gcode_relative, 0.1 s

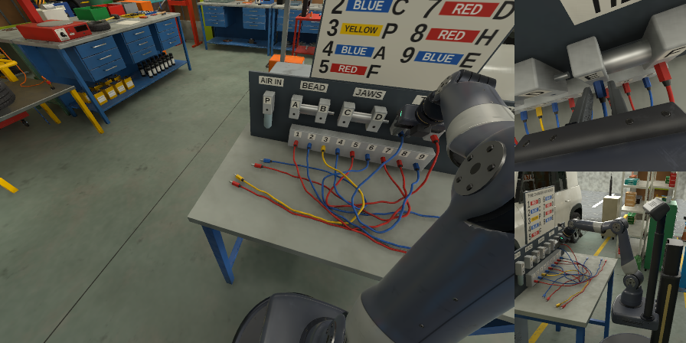R 642 -114 174, 57 -1 -82, -2 -100 0, 27. Base. Camera 17 177 531, 66 20 -73, 29 -96 0

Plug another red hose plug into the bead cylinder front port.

G91 G1 X-1.2 Y0.1 Z1.7
